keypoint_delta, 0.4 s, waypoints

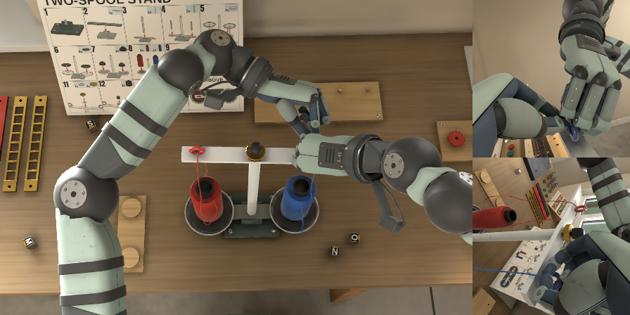R 112 782 289, 3 90 43, -100 -1 8, 0, tips 15 33 90, 17 41 92, 5 37 58, -8 34 52. L 111 762 308, 40 57 -72, -88 47 -11, 0, tips 13 -35 106, 14 -43 105, 6 -37 62, -8 -34 55. Base. Camera 1935, -1 94 35, 100 1 0

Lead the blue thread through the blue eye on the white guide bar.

R500500500t500501500i500497498m500500499r500500500 L500500503t500494498i501504499m500500498r500500498
